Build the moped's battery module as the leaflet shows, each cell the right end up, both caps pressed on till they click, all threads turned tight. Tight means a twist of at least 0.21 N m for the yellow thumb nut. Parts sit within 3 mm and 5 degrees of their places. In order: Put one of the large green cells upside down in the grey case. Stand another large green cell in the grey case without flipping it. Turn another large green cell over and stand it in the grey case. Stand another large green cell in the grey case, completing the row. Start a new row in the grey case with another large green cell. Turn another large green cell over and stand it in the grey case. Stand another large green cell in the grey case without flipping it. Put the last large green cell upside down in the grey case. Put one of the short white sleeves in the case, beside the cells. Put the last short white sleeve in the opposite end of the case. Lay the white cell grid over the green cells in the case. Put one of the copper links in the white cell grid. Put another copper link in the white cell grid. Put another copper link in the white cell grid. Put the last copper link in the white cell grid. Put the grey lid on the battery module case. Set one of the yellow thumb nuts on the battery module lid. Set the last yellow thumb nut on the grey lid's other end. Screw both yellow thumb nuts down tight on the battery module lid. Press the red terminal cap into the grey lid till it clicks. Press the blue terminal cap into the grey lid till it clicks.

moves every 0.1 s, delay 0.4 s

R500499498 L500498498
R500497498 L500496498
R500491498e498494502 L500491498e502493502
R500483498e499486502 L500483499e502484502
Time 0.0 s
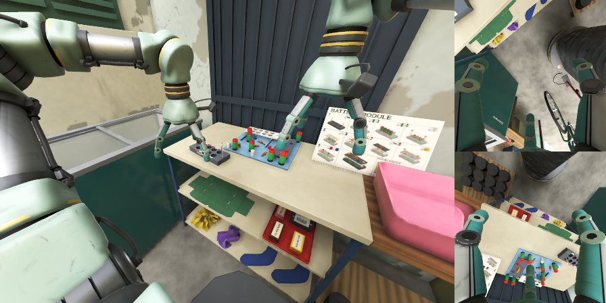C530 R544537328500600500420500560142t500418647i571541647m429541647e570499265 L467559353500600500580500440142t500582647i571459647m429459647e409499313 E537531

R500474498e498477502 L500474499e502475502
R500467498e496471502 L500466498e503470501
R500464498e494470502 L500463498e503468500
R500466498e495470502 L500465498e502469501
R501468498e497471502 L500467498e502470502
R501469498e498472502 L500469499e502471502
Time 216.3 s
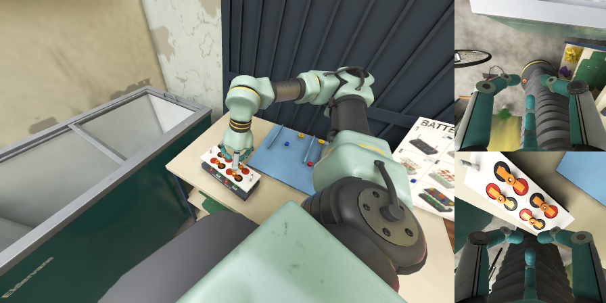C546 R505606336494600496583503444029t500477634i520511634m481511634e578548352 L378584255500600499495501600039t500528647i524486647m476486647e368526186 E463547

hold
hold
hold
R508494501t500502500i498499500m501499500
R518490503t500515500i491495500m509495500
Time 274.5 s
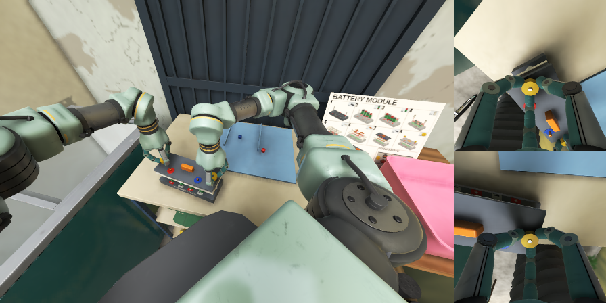C547 R486617329500600500577500436023t500480645i517508645m483510645e549560359 L436617349500600499534501594023t500520646i517490646m483489645e413543283 E463547

R499497499501572500500 L502497498500573500500
R499497499501572500500 L502497497500573500500i484512490m515511491
R499497499501572500500 L502497497500574500500
R499497500501569500500 L502497497500574499500
R499497500501551500500t500516492i473489483 L501497498500574499500
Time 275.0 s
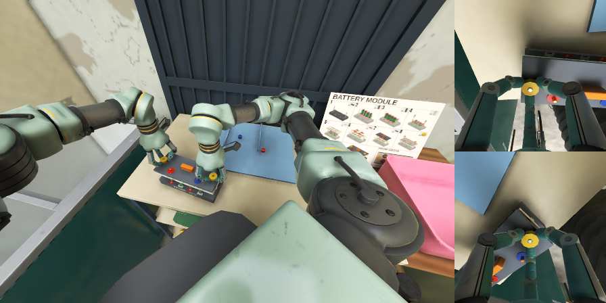C547 R486617329500600499491499400023t500481645i517509646m483511645e548568358 L436617349500600499597500524023t500520646i517490646m483489646e413542283 E463547

L501497498500570500500
L501497498500551500500
L501497498500530500500
Li485513490m517510490
hold
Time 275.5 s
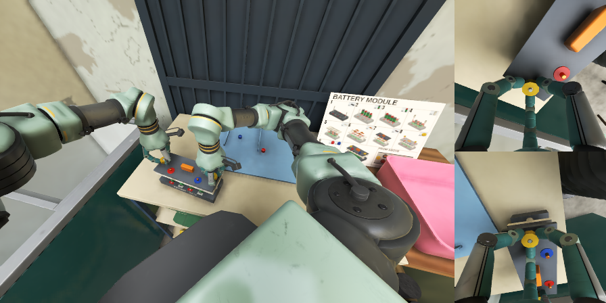C547 R486617329500600500410500456023t500480645i517509646m483511645e547576357 L436617349500600500566500425023t500520646i516490646m482489646e414541283 E463547

hold
hold
R499497500500498501500t500508496i486494493m513492493 L501497498500498500500t500492497i492506496m509505496
R499497500500495501500t500501500i499500500m501500500 L501498498500495500500t500499500i499500500m500501500
R500497500501487501500t500499500i501501500m499501500 L501498498500486500500t500501500i501499500m499500500
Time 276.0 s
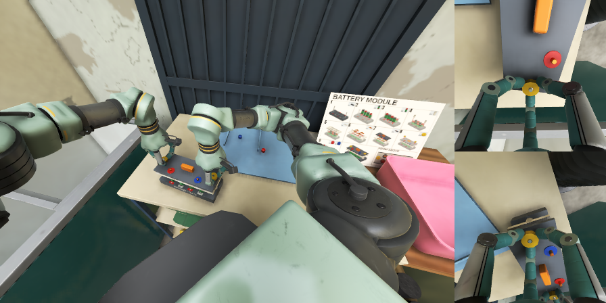C547 R486617329501600500406500466023t500480645i517509646m483511645e547576357 L436617349500600500527500404023t500520646i516490645m482490646e414541284 E463547

R500497499501476500500t500498500i502501500m498501500 L500498498500476500500t500503500i503499500m498499500
R500498499501459500500t500497499i502501499m497501499 L500498498500459500500t500504499i504498499m498499499
R499499498500444500500m498501500 L499499498500445500500i503498500m498500499
R500499499500433500500t500499500 L499499497500434500500i502499500
R500498498500428500500t500501500 L499499497500429500500m498500500
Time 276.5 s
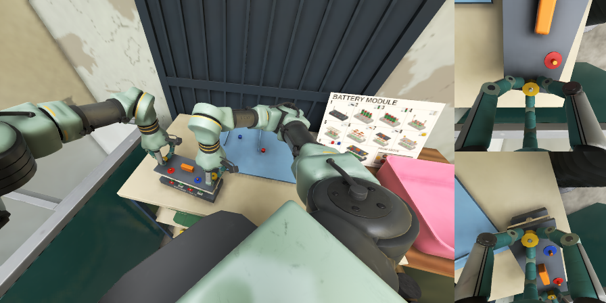C547 R486617329500600499407500462026t500479646i518510646m482512646e547576357 L436617349500600500531500405027t500521647i517489646m480488646e414541284 E463547

R500498499500427500500 L500499498500427501500t500501500i502499500m500500501e500508500
R500498498500426500500i501500500 L500499498500426501500i502499501m500500501
R500499499500426500500t500498501i502502501m498500500 L500499498501426500500i502499501
R500499499500426500500 L499499498501426500500t500501501m500499500
R500499498500427500500t500497501 L500499498501426500500m499499500
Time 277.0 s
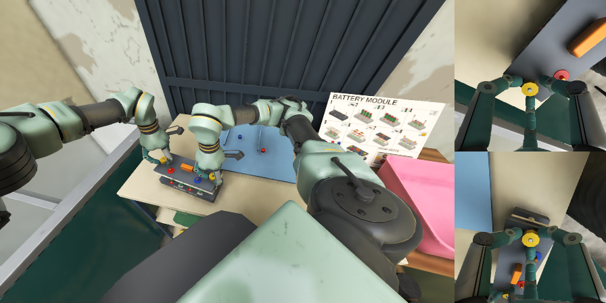C547 R486617329500600500454500411031t500476645i520511646m479513646e548570358 L436617349500600499585499448034t500525646i520488645m478487646e414541284 E463547

R500498498500427500500t500498501i501501501m499501501 L500498498500426500500i501500500
R500498498500427500500i501501500 L500498498500426500500
R500498499500426500500 L500498498500426500500
R500498499500426500500t500499500 L500499498500426500500
R500498499500426500500 L500499498500426500500
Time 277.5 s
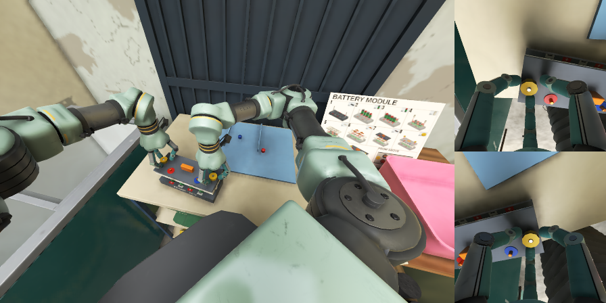C547 R486617329500600500550500413035t500475646i522513646m478513646e549562359 L436617349500600500590500543037t500527647i522487646m477487647e413543283 E463547

R499498498500426501500 L500499498500426500500
R499499498500426501500 L500498498500426500500
R500499498500426500500 L500498498500426500500
R500499499500427500500 L500498498500426501500
R500498499500427500500 L500499498500426501500
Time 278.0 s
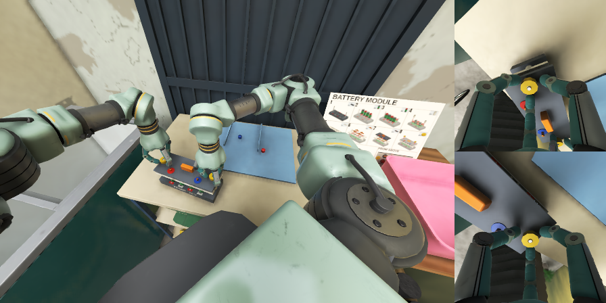C547 R486617329500600500600500495037t500473646i523514646m477514647e548554359 L436617349501600500513500599038t500527647i523487646m477486647e412544283 E463547

R500498499500427500500 L500499498500426500500
R500498499500426500500 L500499498501426500500
R500499498500426500500 L500499498501426500500
R500499498500426500500 L500498498500426500500
R500499498500426500500 L500498498500426500500
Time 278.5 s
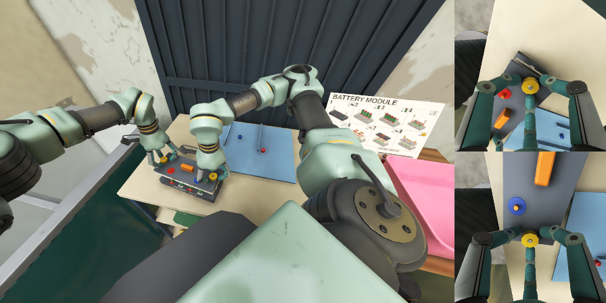C547 R486617329500600500559500581038t500473646i523514646m477514647e548548359 L436617349500600500424500565038t500527647i523487646m477486647e412545283 E463547

R500498498500426500500 L500498498500426500500
R500498499500430500500 L500499498500426500500
R500498499500448500500 L500499498500426500500
L500499498500430500500
L500499498500448500500
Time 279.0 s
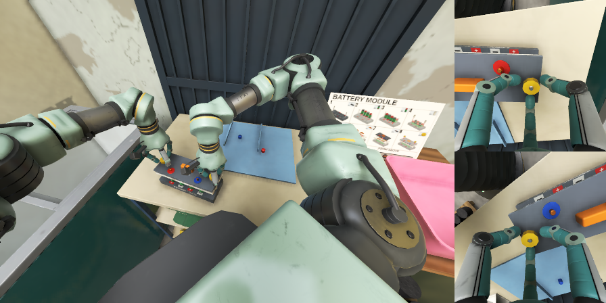C547 R486617329500600500465500594038t500473646i523514646m477514647e547542359 L436617349500600500404500471038t500527647i523487646m477486647e411547283 E463547

R500499498
hold
hold
hold
hold
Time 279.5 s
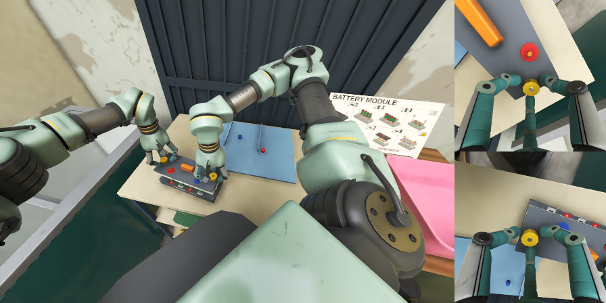C547 R486617329500600500415500553038t500473646i523514646m477514647e546538358 L436617349500600500467500406038t500527647i523487646m477486647e411549283 E463547

R500499498500502500500t500505500i496497500m504497500 L500498498500502500500t500494500i496502500m504503500
R500499499500504500500 L500498498500504500500
R500499499500506500500t500505500m505497500 L500498498500506500500t500494500i496502500m504503500
R500498499500509500500t500505500i496498500m504498500 L500499498501509500500t500496500i496502500m505502500
R499498499500516500500t500506498i493496497m508496497 L500499499501516500500t500495498i495503498m505503498
R499498499501525500500t500512494i485491492m516491491 L500499499500525500500t500488495i488507494m514508493
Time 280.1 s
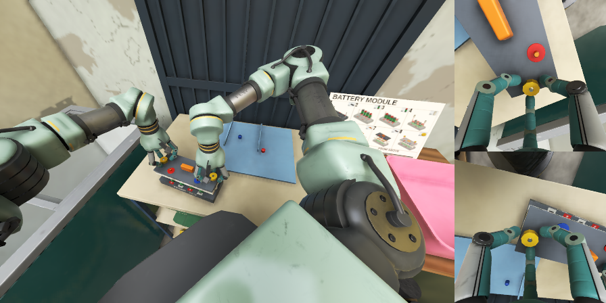C547 R486617329500600500415500553037t500473646i523514646m477514647e546538358 L436617349500600500477500403037t500527647i523487646m477486647e411549283 E463547

R499499499501541500500t500515492i481489489m519488488 L500499499500541500500t500484492i484509490m519511489
R499498499501555500500t500513494i483492491m516489490 L500498499500555500500t500486493i487508493m516509491
R500498498500566500500t500514493i482492490m517488489 L500498499501566500500t500487494i489506494m515508492
R500498498500570500500t500516492i481491489m518487488e504512502 L500498499500571500500
R500498498500572500500 L501498499500573500500t500485493i487507493m516510491
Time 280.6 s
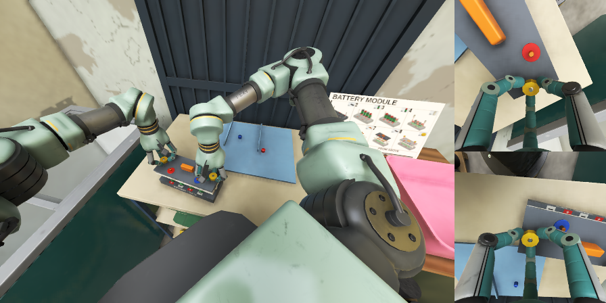C547 R486617329500600500424501566024t500479646i518509646m483511646e546539358 L436617349500600500462500407025t500521647i517490645m481490647e411549283 E463547

R499497498500573500500i481490489m519486488 L501497499500574500500
R499498498500573500500t500516492m519486487 L501497499500574499500i485507492
R499497499501573500500i480490488 L501497499500574499500m516511491
R499497499501573500500m520485487 L502497499501574499500t500484492
R499497498501573500500t500516492 L502497499501574499500
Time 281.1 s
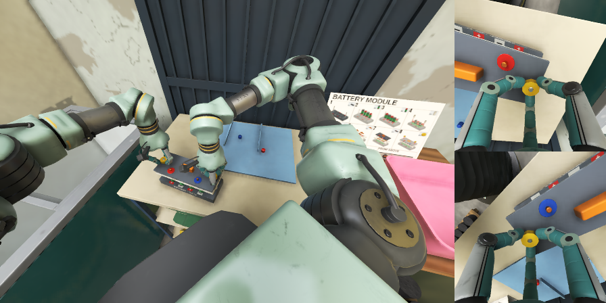C547 R486617329500600500497500600023t500480646i517509645m484511646e547544359 L436617349500600500406500465024t500520647i517491645m482489646e411547283 E463547

R499497498500573500500m520485486 L502497499501574500500i485508492
R499497498500573501500 L502497499500574500500
R499497499501573500500 L503497499500574500500i484509491m516511490
R499497499501573500500 L503497498500574500500
R499497499501573500500 L503497498500574499500
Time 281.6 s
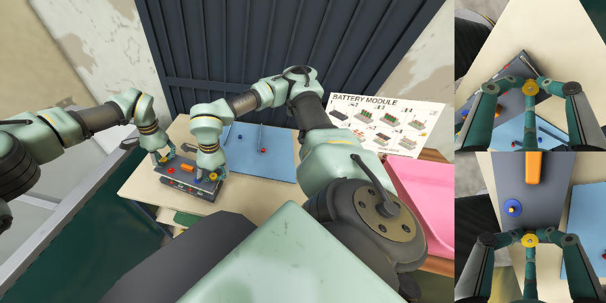C547 R486617329501600500581500558023t500480645i516510645m483510646e548550359 L436617348500600500419500559023t500520646i517491645m483490646e412545283 E463547

R499497499501573500500t500517492i480489488m521484486 L502497498500574499500t500484492i482510490m517512490
R499497499501573500500 L502497498500574499500
R499497499500573500500 L502497498500574500500
R499497499500573501500 L502497498500574500500
R499497499501573501500 L502497498500574500500
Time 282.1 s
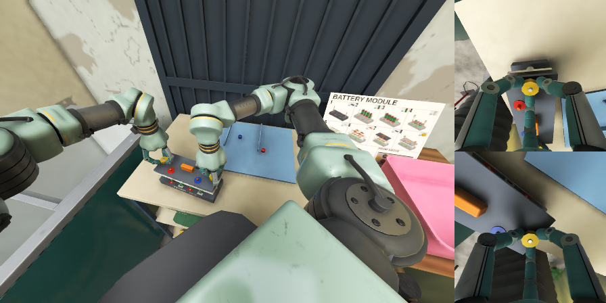C547 R486618329500600500596499474023t500480645i516510645m483511646e549557359 L436618349500600500494500600023t500520646i517490645m483490645e412543283 E463547

R499497499501573500500 L502497497499573500500
R499497499501573500500t500515492m519484486 L502497497499573499500
R499497499500573500500 L502497497500573500500
R499497499500574500500 L502497497500574499500
R499497499500574500500 L501497497500574500500
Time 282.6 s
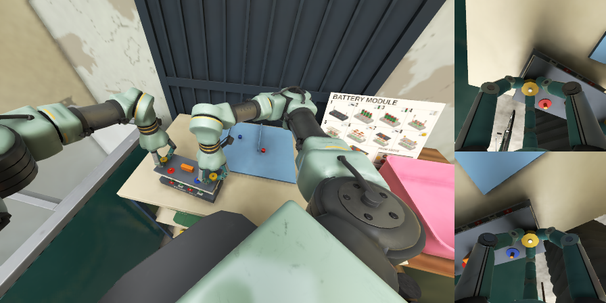C547 R486618329500600499522500402023t500480645i516510645m483511646e549565359 L436618349500600500586500551023t500519646i516490645m483489646e413542283 E463547

R499497499501570500500t500516492m520483486 L501497498500574500500i483512490m518513489
R499497499501551500500 L501497498500574500500
R500497499501530500500t500518491i478489487m521483485 L501497498500570500500
L500497498500551500500
L500497498500530500500t500487494i488509493m516512491
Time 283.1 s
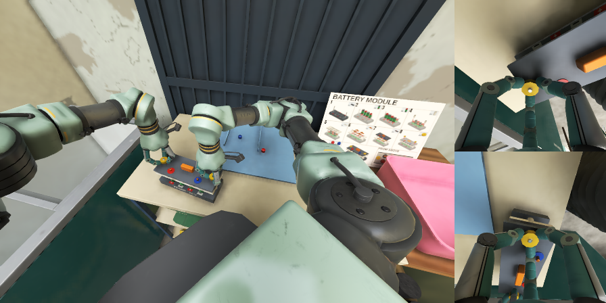C547 R486618329500600500431500428023t500480645i517509645m484510646e548573357 L436618349500600500590500457023t500519646i516490645m482489646e414542283 E463547

Lt500489495i491507495m513510493
hold
Lm513509493
hold
R500497499500498500500t500509496i489494494m511491494 L500497498500499500500t500494498i495504498m507505497
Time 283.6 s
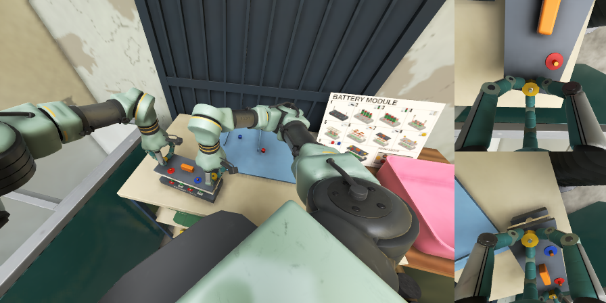C547 R486618329500600500406500466023t500480645i516509645m483510646e547576357 L436618349500600500530500405023t500520646i516491645m482490646e414541284 E463547

R500497499500496500500t500501500i499500500m501500500 L500497498500497500500t500499500i499500500m501500500
R500497499500490500500t500499500i501501500m499501500 L500498498500491500500t500501500i501499500m499499500
R500498499500482500500t500498500i502501500m498501500 L500498498500482500500t500502500i502499500m498499500
R499498499500468500500t500497499i502501499m497501499 L500498498500468500500t500503499i503498499m497499499
R499498499500452500500 L500499498500451500500t500503499
R500498499500438500500t500499500i501500500 L500499498500438500500i502499500
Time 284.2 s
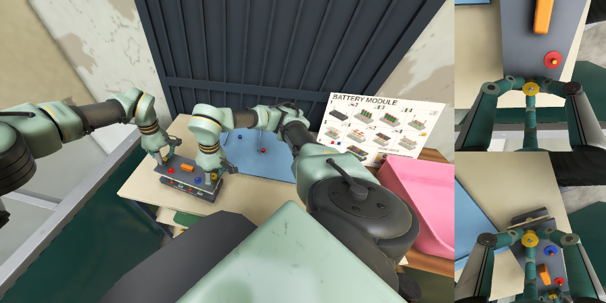C547 R486618329500600500406500465024t500479646i517510646m483510646e547576357 L436617349500600500528500404025t500521647i517490646m481490647e414541284 E463547

R500499498500431500500i501500500 L500499498500429500500t500502500
R501499498500427500500 L500499498500426500500i502499501m499499500e500508501
R500499498500427500500 L500499498501425500500i503499501
R500498498500426500500i501500500m499501500 L499499498501425500500m500499501
R500498499500426500500t500499501i501501501m498501501 L500498497500425500500t500501501i502499501m500499501
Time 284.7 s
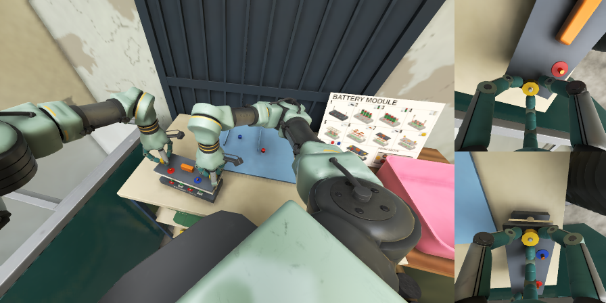C547 R485617329500600500431500427032t500476645i520512645m480512645e548572358 L436617349500600499567500426033t500525646i520488645m478488646e414541284 E463547

R500498499500426500500t500498501i502501501 L500499497500425500500
R500499499500426500500i502501501 L500499498500425500500
R500499498500426500500 L500499498500425500500
R500499498500426501500t500499500i501501500 L500498498500425500500
R500498498500426501500m499500500 L500498498500424500500
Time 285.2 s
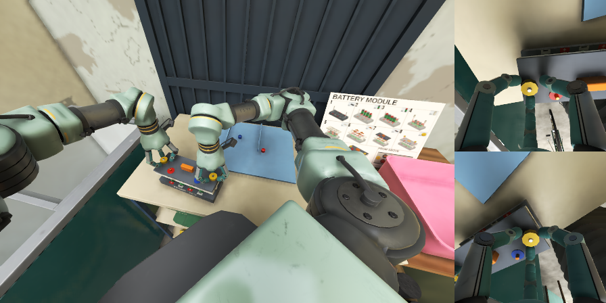C547 R486617329500600500523500403033t500475646i521512646m479513646e548564359 L436617349500600500599500516037t500526646i523487646m477487647e413543283 E463547

R500498498500426500500 L500498498500424501500
R500498499500426500500 L500499498500424501500
R500498499500426500500 L500499498500425501500
R500499499500427500500 L500499498501425500500
R500499498500427500500 L500498498501425500500
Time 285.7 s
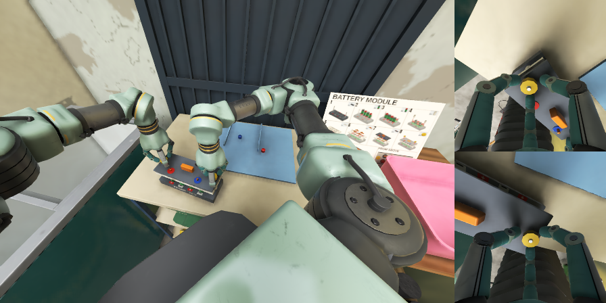C547 R486617329500600500594500466037t500473647i523513646m477513646e549556359 L436617349501600500538500592038t500527647i523487647m477486647e413544283 E463547

R500499498500426500500 L500498498501437500500
R499498498500426500500 L500499498500458500500
R500498499500426500500 L500499498
R500498499500426500500
R500499499500426500500
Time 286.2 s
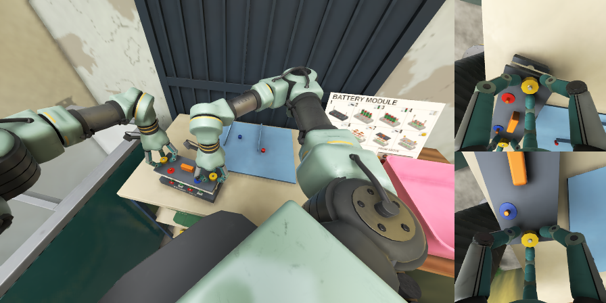C547 R486617329500600500580500561037t500473647i523513646m477513646e548550359 L436617349500600500442500581038t500527647i523487647m477486647e412544283 E463547

R500499499500426500500
R500499498500426500500
R500498498500426500500
R500498498500438500500
R500498498500459500500
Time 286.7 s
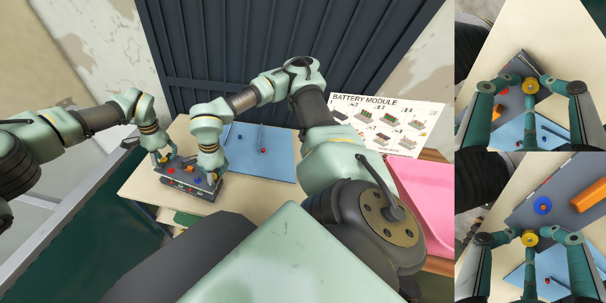C547 R486617329500600500492500600037t500473647i523513646m477513646e547543359 L436617349500600500416500555038t500527647i523487647m477486647e412545283 E463547

hold
R500499499
hold
hold
hold
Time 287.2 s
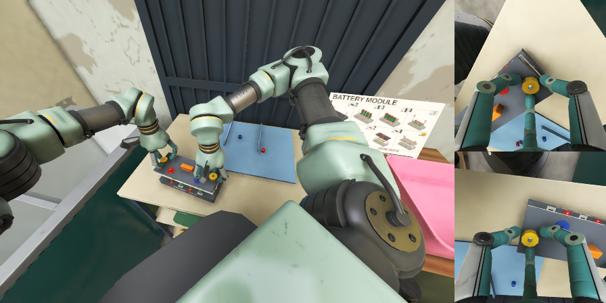C547 R486617329500600500420500560037t500473647i523513646m477513646e546538358 L436617349500600500416500555038t500527647i523487647m477486647e412545283 E463547

R500499498500502500500t500504500i497498500m503498500 L500498498500502500500t500495500i496502500m504503500
R500499498500504500500t500505500i496498500m504498500 L500498498500504500500t500494500m505503500
R500499498500507500500t500505500i496498500m504498500 L500498498500507500500t500494500i496503500m505503500
R500498498500510500500t500505500i496498500m504498500 L500499498500509500500t500499500i496503500m505503500
R500498499500516500500t500501500i500499500m501500500 L500499498500516500500t500497499i499501500m502501500
R499498499500525500500t500506497i493495496m507496496 L500499498500524500500t500490496i490505495m510506495
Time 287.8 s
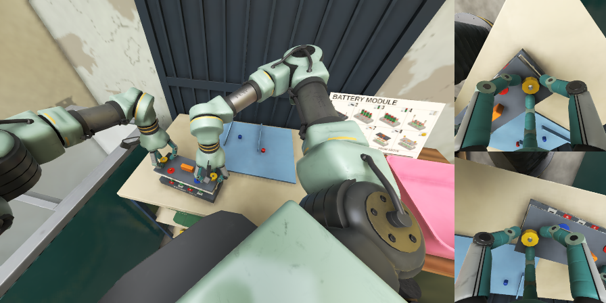C547 R486617329500600500414500551037t500473647i523513646m477513646e546538358 L436617349500600500416500555037t500527647i523487647m477486647e412545283 E463547

R499499499500540500500t500513493i484491491m516491491e500506501 L500499498500535500500t500483492i484510490m516509490
R499499499500555500500t500517491i479489488m519489488 L500499498500543500500t500483492i483511490m517510490
R499498499501566500500t500518491i478489487m520488488 L500498498500549500500t500488494i488510493m512507493
R499498498501571500500t500519490i477487486m522487487 L500498498500551500500t500487495i487511493m513507493
R499497499501573500500t500520490i476486485m522487486 L500498498500552499500t500487494i487512492m514507492
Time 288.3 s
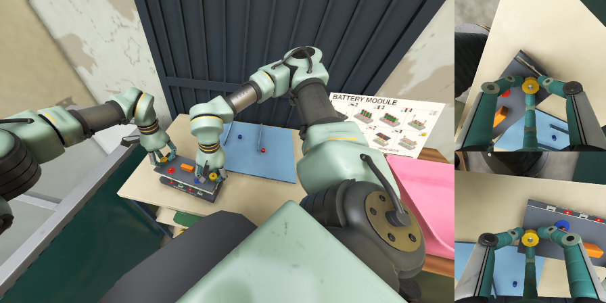C547 R486617329500600500423500564026t500479647i519510646m482511646e546539358 L436617349500600500426500568025t500522647i518489646m484491647e412545283 E463547

R499497499500573500500 L500498499500550499500t500486494i486512492
R499497499500573500500i478486486 L500498499501537500500t500484493i484514490m517509491
R499497499500573500500 L500498499501522500500t500483492i482515488m519510489
R499498499501573500500 Lt500482491i480517487m521511487
R499497499501574500500 Li481517487
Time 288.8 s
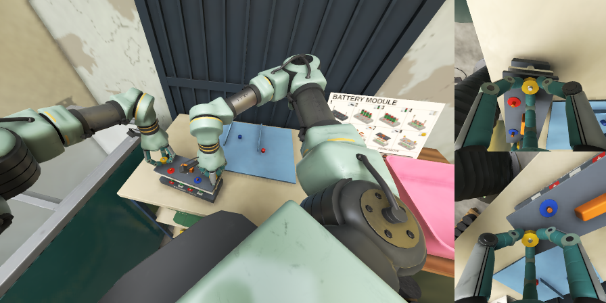C547 R486618329500600500495500600023t500480646i517510645m483509645e547543359 L436618349500600500480500598023t500520646i517488646m485491646e412544283 E463547

R499497499501574500500 Li482518487
R499497499501574500500t500518491m521487487 Lm520510488
R499497499501573500500
R499497499500573500500
R499497499500573500500
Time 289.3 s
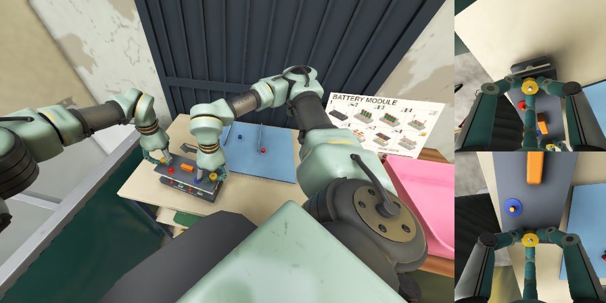C547 R486618329500600499581500559023t500481646i517510645m483510645e548550359 L436618349500600500513500599022t500520646i516488646m484491646e412543283 E463547

R500497499500573500500
R500497499501573500500i479486486m521488487
R500497499501573500500 Lt500483492i483519487m521509488
R499497499501574500500
R500497499500574500500
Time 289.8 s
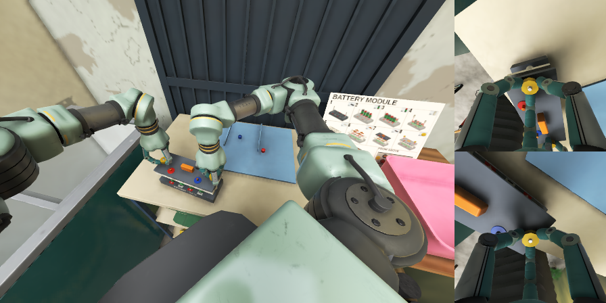C547 R486618329500600499594500465023t500481646i517511645m483510645e549557359 L436618349500600500513500599022t500519646i516488646m484491646e412543283 E463547

R500497499500574500500
R500497499500573500500
R500497499500573500500m519487488
R500497499500573500500
R500497498500573500500
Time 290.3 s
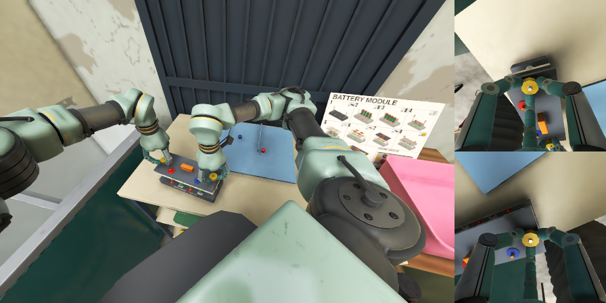C547 R486618329500600500522500403023t500481645i517510645m484510645e549565359 L436618349500600500513500599022t500520646i517488646m485491646e412543283 E463547

R500497498500570500500
R500497498500551500500 Li483520487m520509488
R500497498500530500500
hold
hold
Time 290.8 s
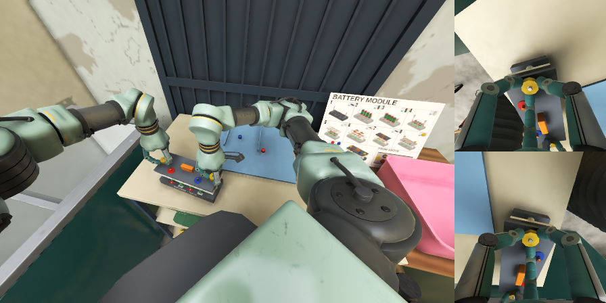C547 R486618329500600500431500428023t500481646i518510645m484510645e548573358 L436618349500600500513500599022t500520646i517488646m485491646e412543283 E463547

hold
hold
R499497498500498500500t500509496i488493494m510493495 L500497499500498500500t500491496i490509494m510505495
R499498499500495500500t500499500i499500500m501500500 L500497499500496500500t500501500i499500500m501500500
R500498499500487500500t500499500i501501500m499501500 L500497499500497500500t500502500i501500500m499499500
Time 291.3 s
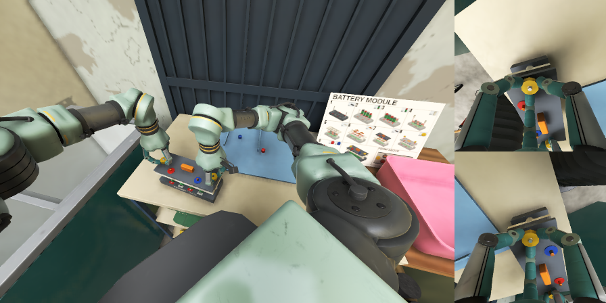C547 R486618329500600500406500465023t500481646i518510645m484510645e548576357 L436618349500600500513500599022t500520646i517489646m485490645e412543283 E463547

R500498499501476500500t500498500i502501500m498502500 L500498498500500500500t500503500i502499500m498499500
R500498499501460500500t500498500i503501500m497502500 Lt500503500i503499500m497499500
R500499498500445500500 L500499498t500504500i504499500m495498500
R500499498500435500500 Li504499500m495498500
R500499498500430500500t500498500i501501500m498501500 Lt500502500i502500500
R500498498500428500500t500497500i501501500
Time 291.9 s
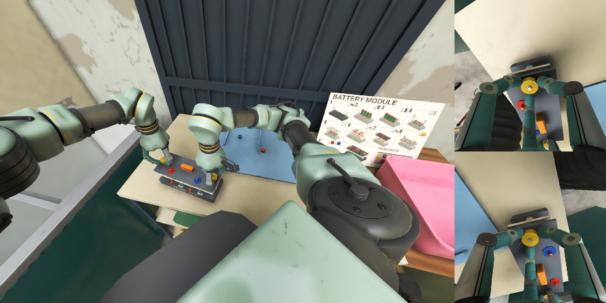C547 R486618329500600500411500455028t500478646i520512646m482511645e547575357 L436617349500600500510500599027t500522646i519487646m483489646e413543283 E463547

R500498498500427500500m498501500 Lt500501500m498499500
R500498499500428500500i501501500m498501501
R500499499500428500500
R500499499501428500500
R500499498501427500500
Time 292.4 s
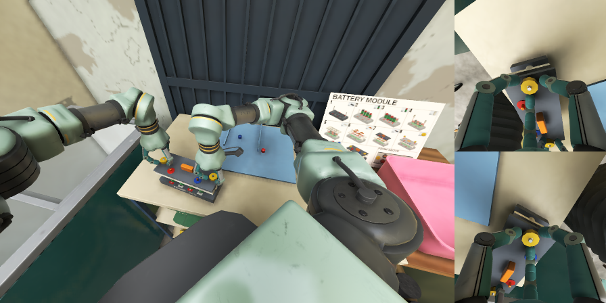C547 R486618329500600500472500404034t500475646i522512646m479512646e548568358 L436617349500600499512501599036t500526646i523486646m478487646e413543283 E463547

R500498498500427500500
R500498498500428500500
R500498499500428500500
R500498499500428500500
R500499499500427500500
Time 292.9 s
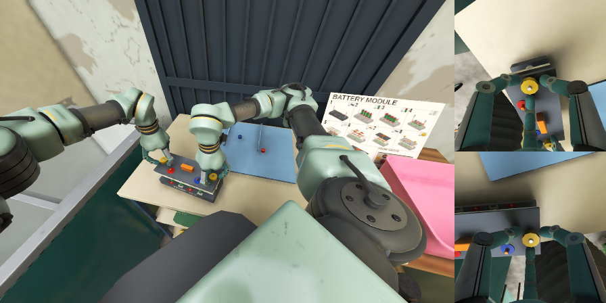C547 R486618329500600500564500423037t500473646i523513646m477513647e549560359 L436617349500600499512501599038t500527646i523486646m477486646e413543283 E463547

R500499498500427500500
R500499498500427500500
R500498498500428500500
R500498499500428500500
R500498499500428500500
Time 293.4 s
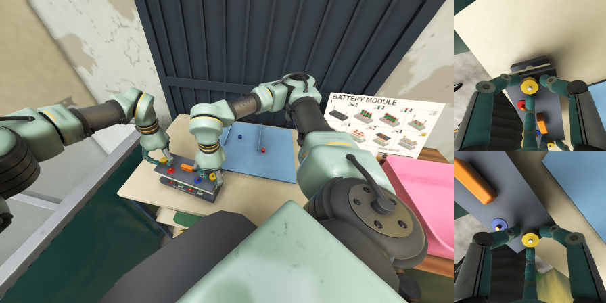C547 R486618329500600500599500510037t500473646i523513646m477513647e548553359 L436617349500600499512501599038t500527646i523486646m477486646e413543283 E463547

R500498499500427500500
R500499498500427500500
R500499498500427500500
R500499498500431500500
R500498499500449500500
